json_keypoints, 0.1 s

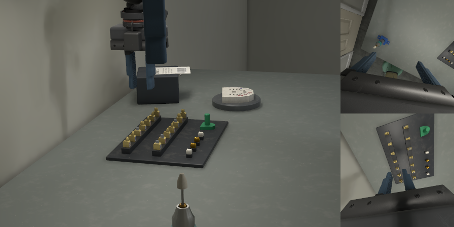R 818 -457 130, 0 0 -100, -95 33 0, 28. L 774 72 318, 0 0 -100, 0 -100 0, 110. Base. Camera 762 699 437, 0 -95 -31, -100 1 -4
{"right": {"points": [818.8, -456.8, 250.4, 841.3, -465.0, 130.3, 795.6, -449.2, 130.4]}, "left": {"points": [773.8, 71.5, 438.4, 773.5, 6.8, 318.2, 773.5, 136.8, 318.5]}, "base": [0.0, 0.0, 0.000]}

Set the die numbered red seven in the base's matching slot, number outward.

{"right": {"points": [823.9, -455.6, 236.1, 847.4, -463.0, 116.2, 801.1, -448.9, 116.1]}, "left": {"points": [773.6, 71.5, 438.3, 773.5, 6.8, 318.2, 773.5, 136.8, 318.5]}, "base": [0.2, 0.1, 0.000]}
